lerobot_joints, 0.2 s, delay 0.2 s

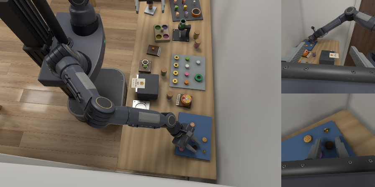R joints 45 63 32 71 46 -29 96, 686 -508 40, 70 -38 -61, -48 -88 0, 34. L joints 12 28 0 109 68 78 41, 437 75 308, 6 -100 -7, -100 -6 -2, 110. Torso joints 533. Base. Camera 447 -652 1033, -4 38 -92, 100 6 -2
{"right_j1.pos": 44.8, "right_j2.pos": 63.1, "right_j3.pos": 32.1, "right_j4.pos": 71.1, "right_j5.pos": 45.8, "right_j6.pos": -28.9, "right_j7.pos": 96.0, "right_grip.pos": 31, "left_j1.pos": 11.6, "left_j2.pos": 27.5, "left_j3.pos": -0.4, "left_j4.pos": 109.5, "left_j5.pos": 67.7, "left_j6.pos": 78.1, "left_j7.pos": 41.1, "left_grip.pos": 100, "t1.pos": 532.8, "forward.pos": 0.0, "left.pos": 0.0, "turn_left.pos": 0.0}

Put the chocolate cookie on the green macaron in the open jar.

{"right_j1.pos": 44.9, "right_j2.pos": 64.4, "right_j3.pos": 32.2, "right_j4.pos": 70.2, "right_j5.pos": 44.4, "right_j6.pos": -28.8, "right_j7.pos": 96.6, "right_grip.pos": 31, "left_j1.pos": 11.6, "left_j2.pos": 27.5, "left_j3.pos": -0.4, "left_j4.pos": 109.5, "left_j5.pos": 67.7, "left_j6.pos": 78.1, "left_j7.pos": 41.1, "left_grip.pos": 100, "t1.pos": 532.8, "forward.pos": 0.0, "left.pos": 0.0, "turn_left.pos": 0.0}
